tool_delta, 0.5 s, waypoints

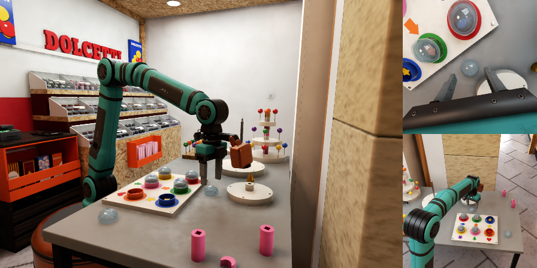R 36 266 752, 0 100 0, 68 0 74, 64. Camera 1101, 0 15 99, 100 -1 0

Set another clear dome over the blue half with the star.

R499500525500500500500
